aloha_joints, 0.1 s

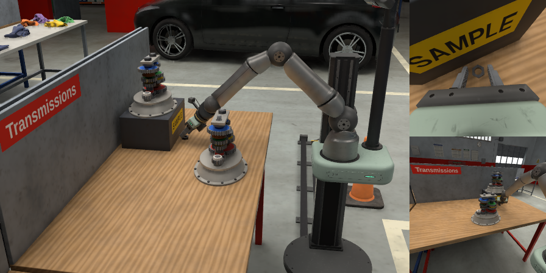R joints 93 40 1 95 -72 15 87, -38 -690 29, -26 -61 -75, -92 39 0, 45. Torso joints 429. Camera 1920 -252 863, -91 -16 -39, -17 99 -2
[1.619, 0.699, 0.015, 1.664, -1.257, 0.256, 1.515, 0.41, 0.429]

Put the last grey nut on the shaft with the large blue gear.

[1.590, 0.720, -0.026, 1.664, -1.300, 0.231, 1.577, 0.41, 0.429]
